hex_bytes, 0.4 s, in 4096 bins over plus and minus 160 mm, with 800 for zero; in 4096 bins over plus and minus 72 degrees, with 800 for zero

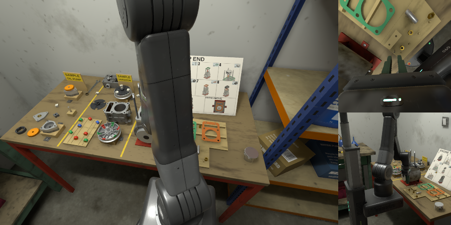R 15 625 399, 7 100 5, 57 0 -82, 16. Base. Head 9 46. Camera 1517, 0 72 70, 100 0 0

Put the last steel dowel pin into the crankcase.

86B80D9057F466D802DB5800800800800800
